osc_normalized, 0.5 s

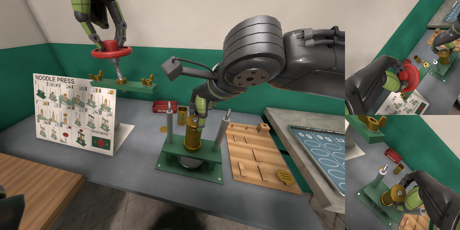R 391 -8 977, -1 5 -100, 98 21 0, 47, tips 16 8 125, 24 72 125, 6 69 126, -10 43 56, -22 42 51. L 393 214 1167, 1 -3 -100, -88 47 -2, 22, tips 14 -30 124, 23 -69 124, 5 -64 125, -10 -43 56, -22 -42 51. Base. Head 10 38. Camera 107 16 1207, 78 14 -62, 17 -98 0

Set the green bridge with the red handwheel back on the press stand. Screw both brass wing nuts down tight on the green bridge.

[-0.003, -0.003, -0.034, 0.000, 0.000, 0.000, 0.31, -0.007, -0.081, 0.007, 0.006, 0.044, 0.010, 0.004, 0.029, 0.011, 0.000, 0.000, 0.000, 0.000, 0.000, 0.000, 0.000, 0.000, 0.000, 0.000, 0.000, 0.000, 0.85, 0.000, 0.000, 0.000, 0.000, 0.000, 0.000, 0.000, 0.000, 0.000, 0.000, 0.000, 0.000, 0.000, 0.000, 0.000, 0.000, 0.000, 0.000, 0.000, 0.000]
